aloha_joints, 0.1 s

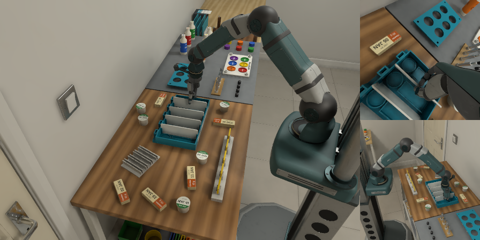R joints 14 42 92 45 62, 587 -92 62, -15 58 -80, 20 -77 -60, 0, tips 18 48 121, 18 61 109, 6 44 74. Torso joints 667. Base. Camera 107 856 866, 37 -66 -65, -87 -49 -1
[0.242, 0.735, 1.607, 0.794, 1.073, 0.00, 0.018, 0.048, 0.121, 0.018, 0.061, 0.109, 0.006, 0.044, 0.074, 0.667, 0.000, 0.000, 0.000]

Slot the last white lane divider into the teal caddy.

[0.243, 0.751, 1.609, 0.775, 1.073, 0.00, 0.019, 0.055, 0.118, 0.018, 0.058, 0.108, 0.006, 0.044, 0.074, 0.667, 0.000, 0.000, 0.000]
